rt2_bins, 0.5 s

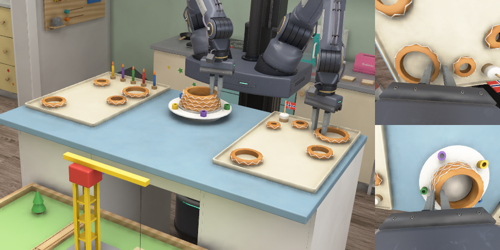R 449 79 84, 0 0 -100, 26 -97 0, 12. L 381 430 23, 0 0 -100, -26 -97 0, 27. Base. Camera 2039 865 704, -80 -45 -39, -50 86 5

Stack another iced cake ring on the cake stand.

0 128 128 128 128 128 127 194 128 128 128 128 128 128 235 128 128 128
